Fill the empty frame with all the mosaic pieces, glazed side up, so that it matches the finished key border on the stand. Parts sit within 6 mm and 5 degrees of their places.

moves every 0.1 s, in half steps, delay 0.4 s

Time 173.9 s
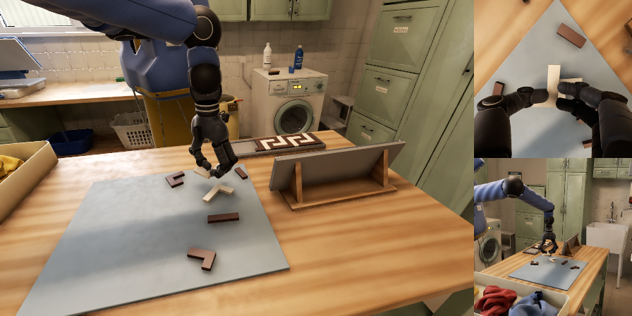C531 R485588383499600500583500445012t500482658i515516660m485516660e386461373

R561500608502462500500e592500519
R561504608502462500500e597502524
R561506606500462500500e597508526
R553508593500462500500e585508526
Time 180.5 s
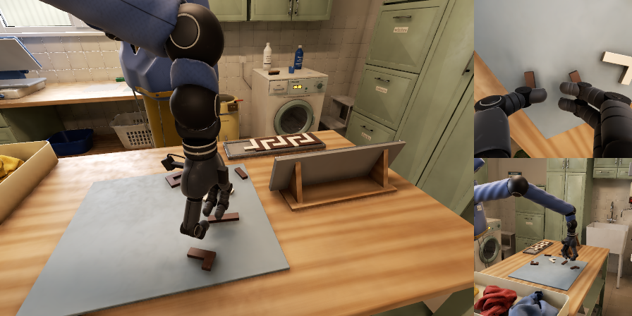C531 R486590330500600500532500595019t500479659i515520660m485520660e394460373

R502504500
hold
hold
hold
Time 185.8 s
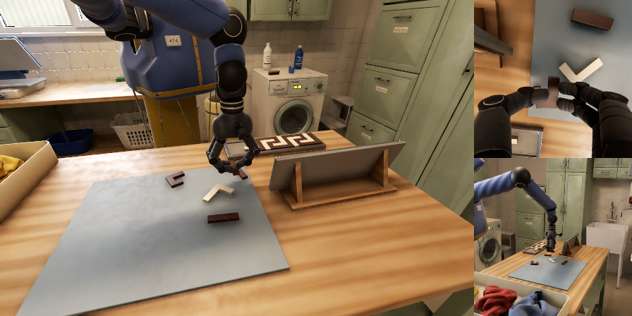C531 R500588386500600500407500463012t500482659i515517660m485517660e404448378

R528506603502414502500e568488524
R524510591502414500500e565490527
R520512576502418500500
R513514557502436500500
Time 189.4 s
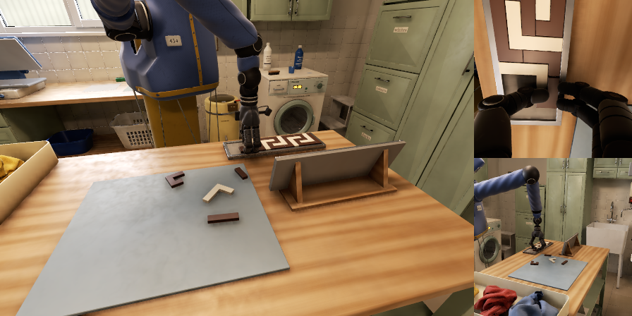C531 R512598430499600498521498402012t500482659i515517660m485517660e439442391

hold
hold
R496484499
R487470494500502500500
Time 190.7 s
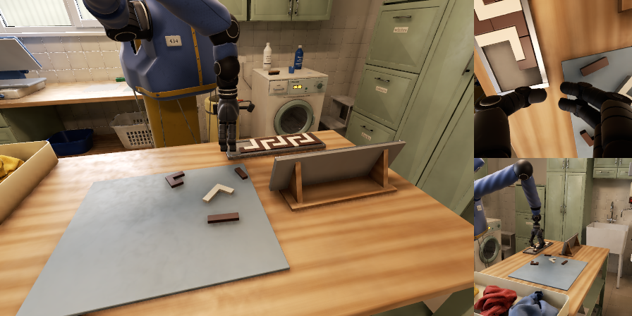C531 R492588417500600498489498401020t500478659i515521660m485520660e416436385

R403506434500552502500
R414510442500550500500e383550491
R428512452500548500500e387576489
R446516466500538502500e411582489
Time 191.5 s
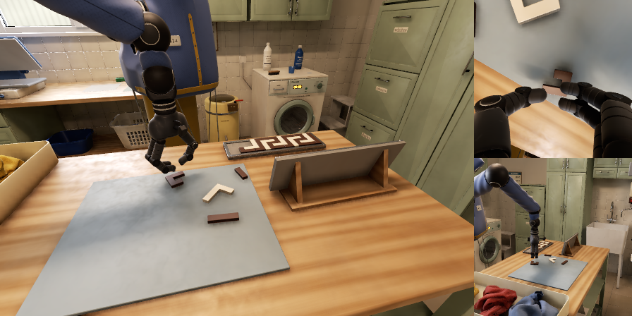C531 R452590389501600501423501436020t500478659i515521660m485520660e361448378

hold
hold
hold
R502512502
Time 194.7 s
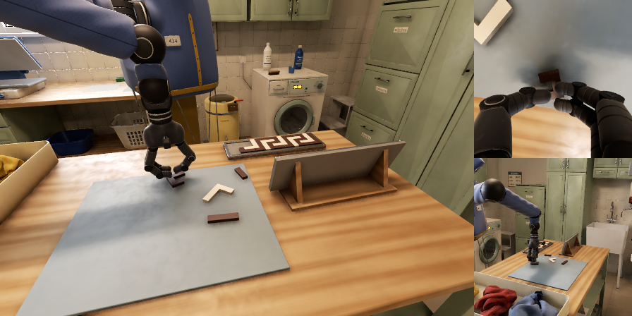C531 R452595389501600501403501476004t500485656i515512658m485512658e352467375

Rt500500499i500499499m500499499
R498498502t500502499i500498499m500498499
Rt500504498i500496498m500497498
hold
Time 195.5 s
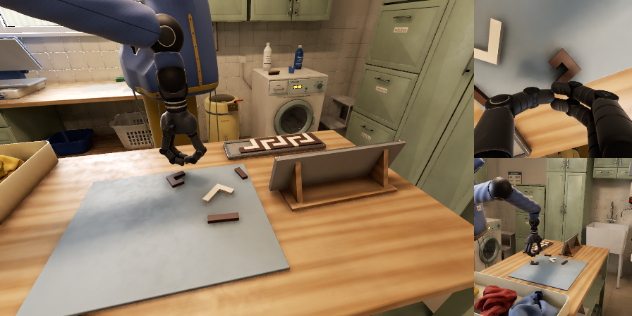C531 R460591397500600501403500522000t500492657i515506659m485506659e362464374

R475492480500454500500t500499500i500501500m500501500
R465506471498438500500t500495501i500506500m500506500e463502508
R463516467498428500500t500489501i500512500m500512500e463504508
R468516473500426500500t500488501i500514501m500513501e467504507
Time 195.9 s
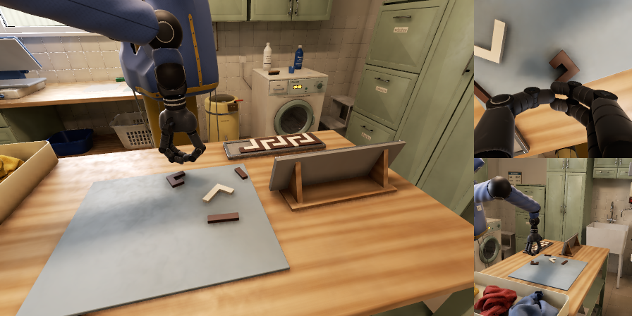C531 R459588396500600501401500517000t500491658i515505660m485506660e361464374

R477514479500434500500i500510500e472510504
R486512488498452500500e486508502
R491512495498472500500i500502500m500502500e496510501
R498508498
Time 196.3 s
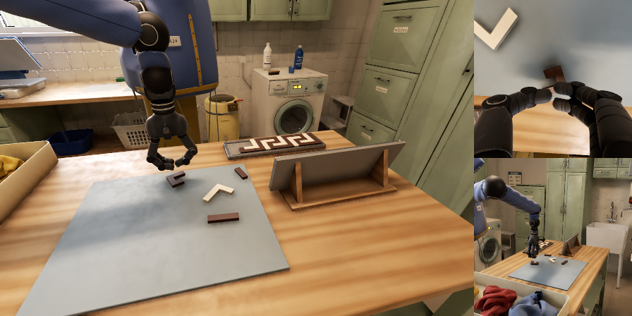C531 R452590389500600500405500470006t500484659i515512660m485513660e354463375

R500502500
hold
hold
hold
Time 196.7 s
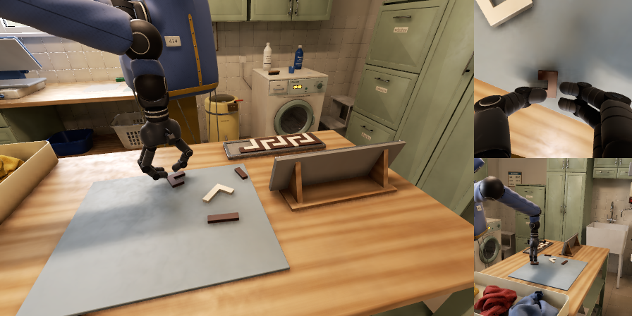C531 R449594386500600500418500442019t500478659i515520660m485520660e351464376

hold
R503512504
R505526503
R503528504
R501520504
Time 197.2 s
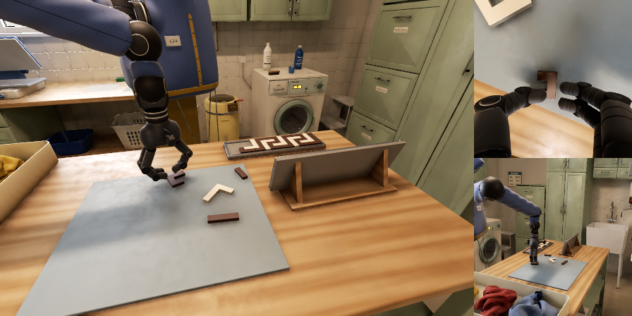C531 R449594386500600500418500443019t500478659i515520660m485520660e350465376

R501510504
R500504502
R500500502
hold
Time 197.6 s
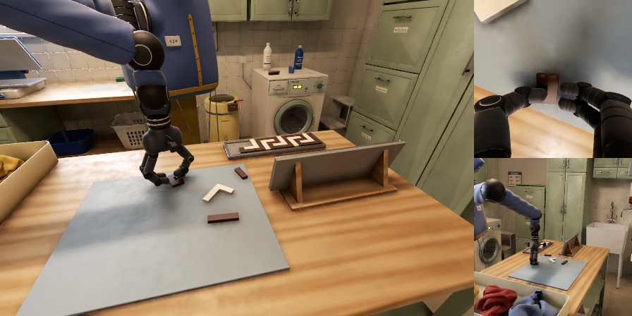C531 R449599386500600500418500443019t500478659i515520660m485520660e352467375

hold
R501500504
Rt500505500i500496500m500495500
R500500502t500505500i500495500
Rt500505500i500495500m500495500
Rt500499500i500499500m500499500
Rt500501499i500499499m500498499
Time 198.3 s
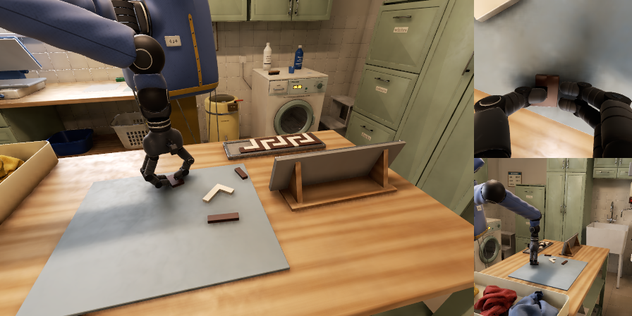C531 R449601386500600500418500443019t500478658i515520660m485520660e352468375

Rt500502498i500498498m500497498
hold
Rt500503499
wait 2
R501494504
R501490504500504500500
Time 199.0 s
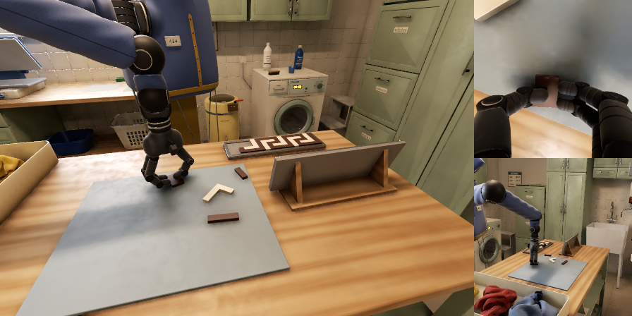C531 R449601386500600500418500443013t500481658i515517660m485517660e352468375

R505480507500522500500i500498500
R510472511500544500500
R519468519500562500500i500499500e516490500
R529466530500574500500i500498499e524490496
R543466542500580500500t500503498m500497499e540492494
R550472549500580500500t500504498i500497499e551494492
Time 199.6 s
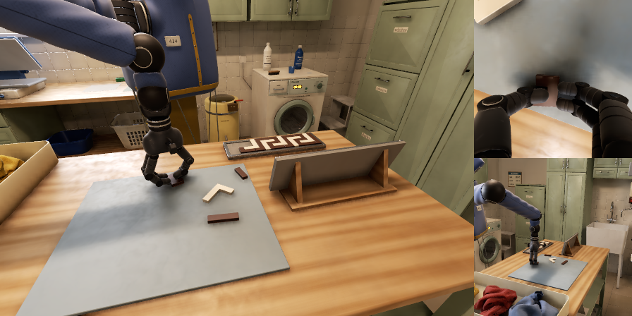C531 R450599387500600500414500448012t500482658i515516659m485516660e352468375

R554478552502578500500m500496499e560496493
R554482552502578500500
R555486554500578500500t500505497i500496498
R555488556500578500500
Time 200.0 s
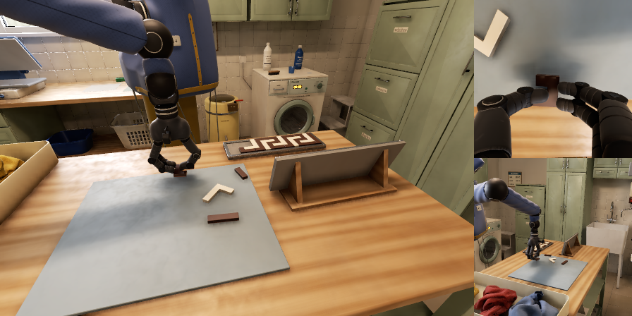C531 R456593392500600500400500498012t500482658i515516660m485516660e358465374

R557488554502578500500m500496498e566506496
R557492554502578500500e568504498
R557494556500578500500e568506498
R557496556500580500500e569512500
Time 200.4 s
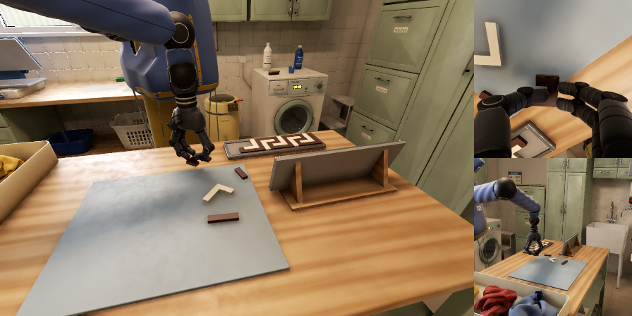C531 R467589403500600500416500554012t500482659i515516660m485516660e372465373

R559494558500582500500e573512503
R559498558500580500500e576516505
R559498558500580500500e572516505
R559500556500582500500e574518509
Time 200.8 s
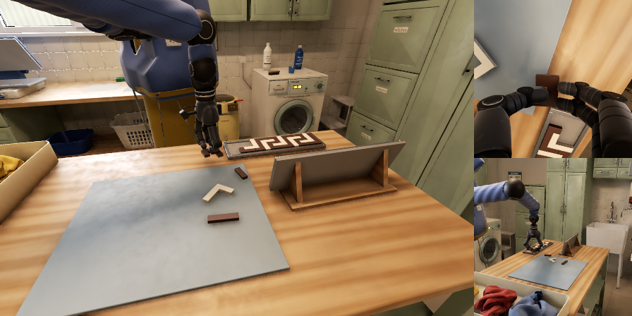C531 R479588415500600500459499591012t500482659i515516660m485516660e388465372

R559502558500582498500e572520511
R560506560500584498500e575520515
R559506558502584500500e576524519
R554508552502584500500e572496523
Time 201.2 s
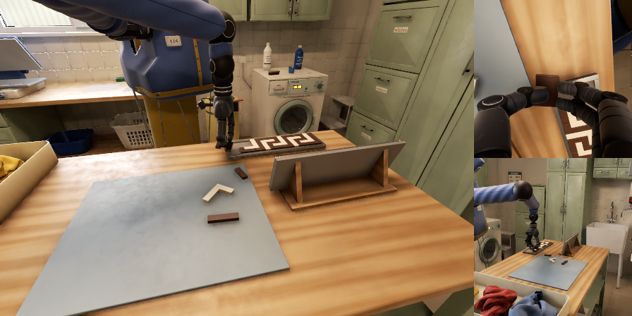C531 R492588426499600500518500598012t500482659i515516660m485516660e406467374

R543512546500582500500e564478525
R534512535500568500500e552468524
R522512525500548498500e535482519
R512510514500528498500
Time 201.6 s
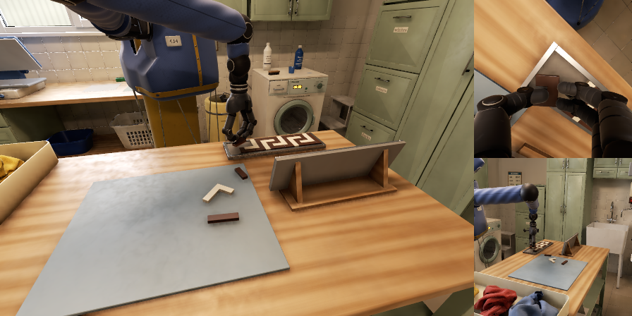C531 R505589439499600500572500569012t500482659i515516660m485516660e424471377

R505510507
Rt500505498i500497499m500497499
Rt500504498
R501498504500500500500
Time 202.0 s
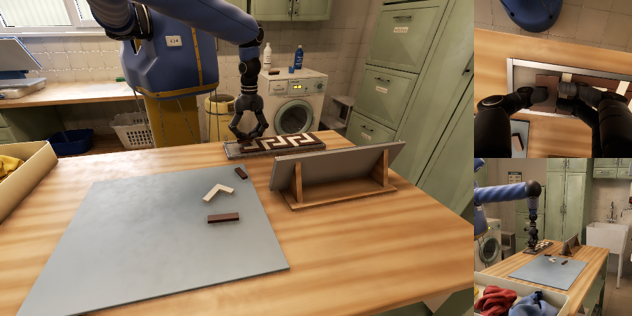C531 R513592446499600500596501526012t500482659i515516660m485516660e436465383

hold
hold
hold
hold
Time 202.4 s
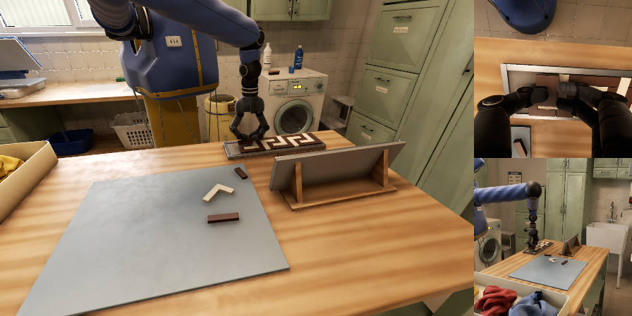C531 R513594446500600500598500522012t500482659i515516660m485516660e437466383

R498498500
hold
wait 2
R501504504498500502500
R501508504
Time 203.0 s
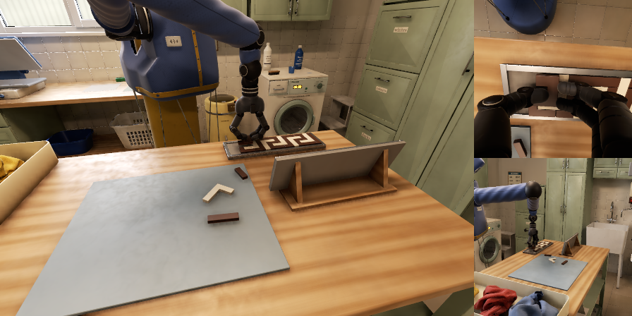C531 R513594446499600500598500522012t500482659i515516660m485516661e437467383

R503510504
R502508502498500500500
R502506502
R504502501
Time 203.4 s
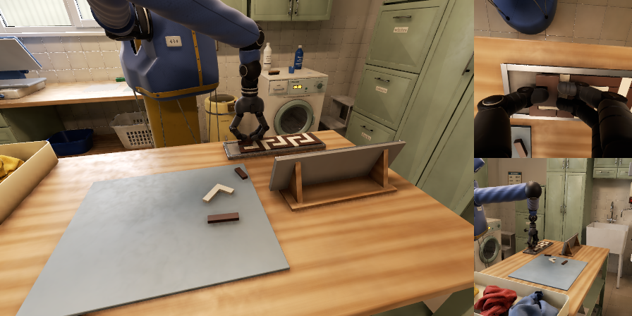C531 R513595446499600500598501522012t500482659i515516660m485516661e437467383

R502504502
R500504502
R500502502
hold
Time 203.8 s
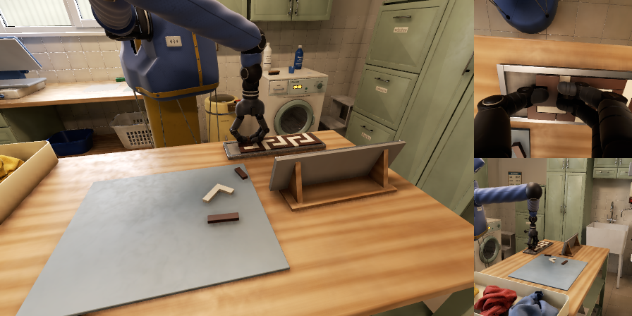C531 R514597446498600499598502522012t500482659i515516660m485516661e439468383

hold
Rt500503498i500498499m500498499
Rt500501500i500499500m500499500
Rt500499500i500501500m500501500
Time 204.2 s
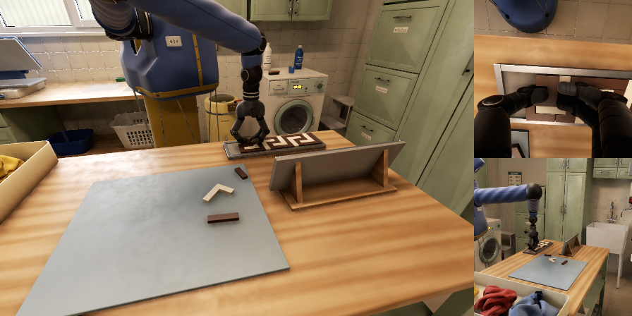C531 R514598446498600499598502522012t500482659i515516660m485516661e439469383

Rt500498500i500502500m500502500
Rt500496500i500504500m500504500
Rt500497500
hold
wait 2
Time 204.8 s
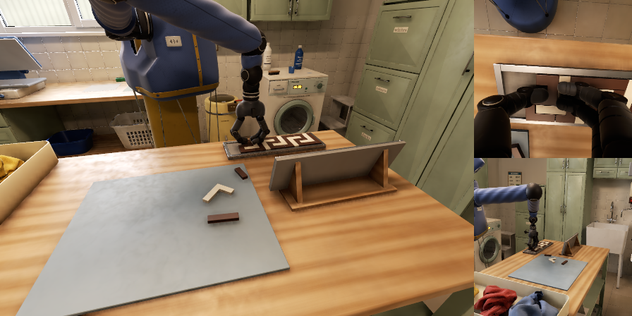C531 R514598446498600499598502522013t500481659i515517660m485517661e439469383

hold
R498486498
R495474491500496500500
R487464470500478500500
R478464451500454500500e450462487
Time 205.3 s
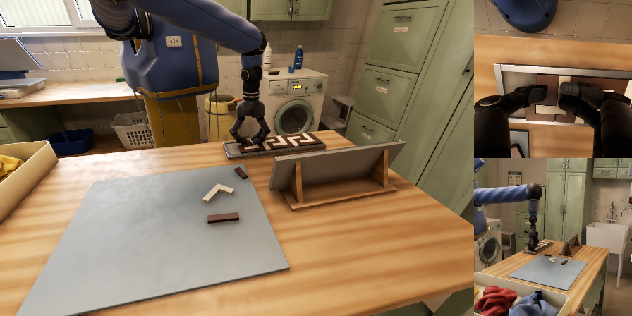C531 R514598446498600499598502522019t500478659i515520661m485520661e439469383

R472470433500436502500e439458485
R468476424500428502500e433466484
R468482420500424500500e433464488
R468488420498422500500e440458493
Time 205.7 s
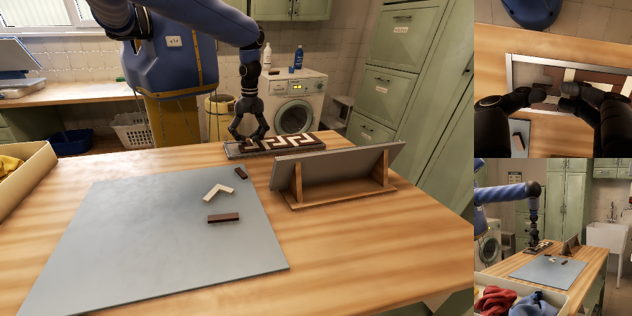C531 R512593441499600499594502533019t500478659i515520661m485520661e435466382

R468488420498422500500e443464495
R468492420500422502500e442476493
R468494420500424502500e444484492
R467496418500422500500e442486493
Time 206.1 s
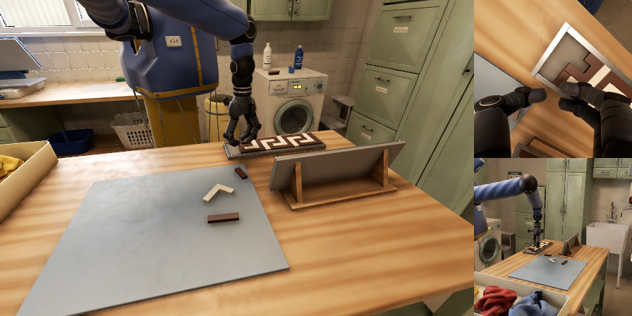C531 R505589424499600499564501577019t500478659i515520661m485520661e422457379

R465498418498422500500e446488494
R466500420498424500500e455490497
R466504420500422500500e457490498
R468506422500422500500
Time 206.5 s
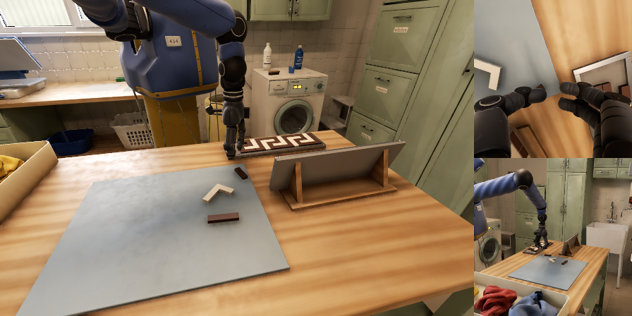C531 R498588406499600499511501599019t500478659i515520661m485520661e409450378

R471508428500420500500
R477510439500420500500e484494500
R481512452498434500500e485506496
R485514466498450500500e480530489
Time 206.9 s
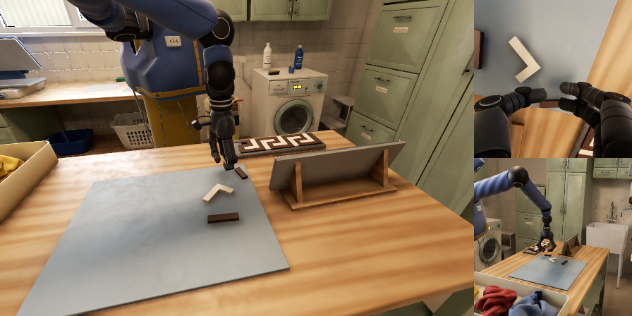C531 R490589388500600500455500589019t500478659i515520661m485520661e398447377

R489514479500470500500e482540487
R495512493e486538488
R500504498e495526493
hold
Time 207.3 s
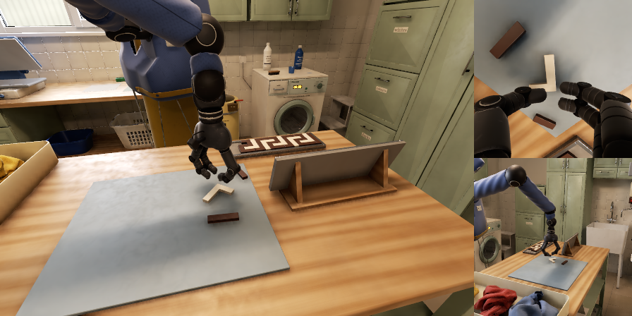C531 R486591375500600500416500555019t500478659i515520661m485520661e393446377

hold
R501496504498500500500
hold
R500498502
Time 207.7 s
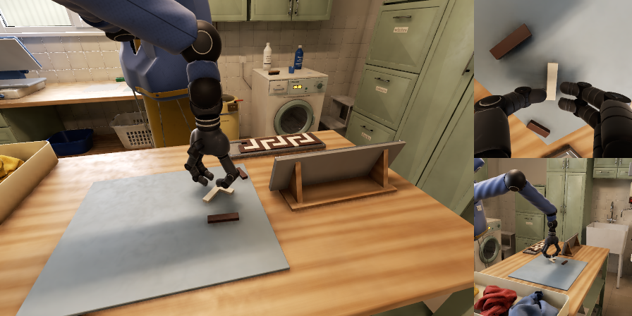C531 R484594373500600501412499547019t500478659i515520661m485520661e390452375

R500508500e495526493
R500520500e490548487
R500526502e494548489
R502522502
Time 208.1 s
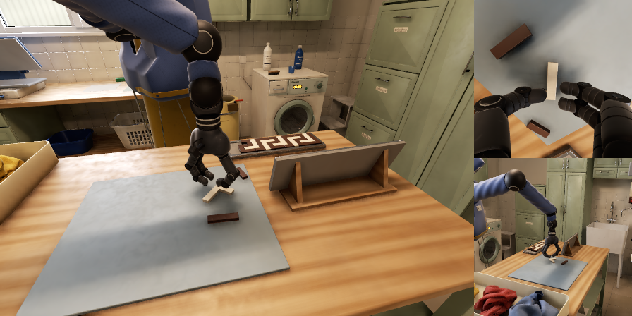C531 R484594373500600500412500547019t500478659i515520661m485520661e390452375

R500514502
R501508504
hold
hold
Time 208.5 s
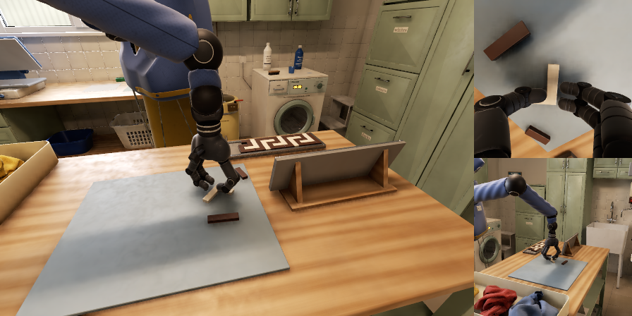C531 R485599373500600500412500547019t500478659i515520661m485520661e389459373

Rt500503500i500498500m500497500
Rt500507500i500494500m500494500
hold
Rt500501499i500494499m500494499
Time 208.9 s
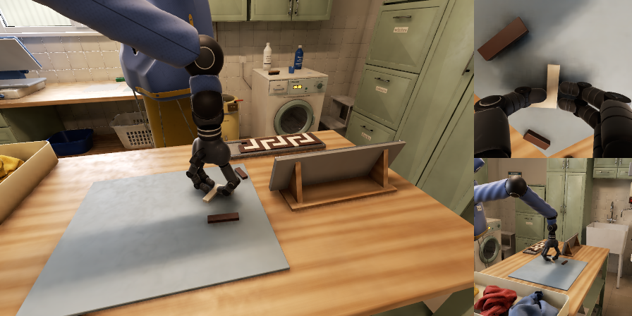C531 R485601373500600500412500547019t500478659i515520661m485520661e390461373

Ri500498498m500498498
Rt500503497i500497497m500497497
Ri500499498m500498498
Ri500499499
R500498502
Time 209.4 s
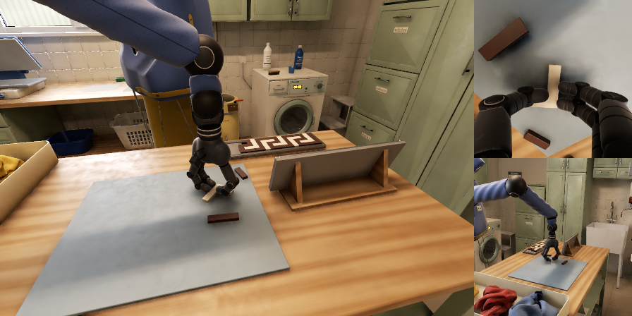C531 R485601373500600500412500547013t500481659i515517661m485516661e390461373

Ri500498500
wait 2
R500494502
R501488504
R501476510500494500500
R503464520500486500500
R508456541500480500500t500505498i500497499m500496499
R516456566500474500500i500496498
R522462592500470500500e528472508
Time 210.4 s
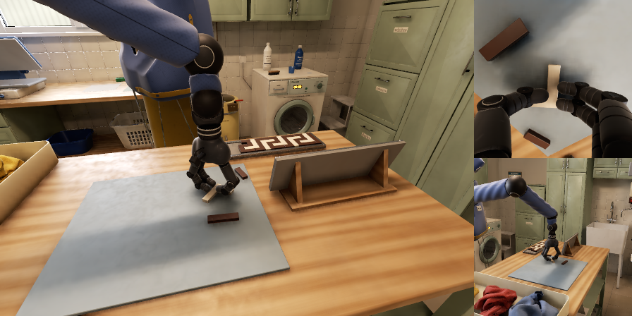C531 R485600373500600500412500547012t500481658i515516660m485516660e390460373

R527470611500468500500t500505497m500495498e542474510
R529480623500468500500e552482510
R527488627500468500500e558490509
R527494627502468500500e564494511
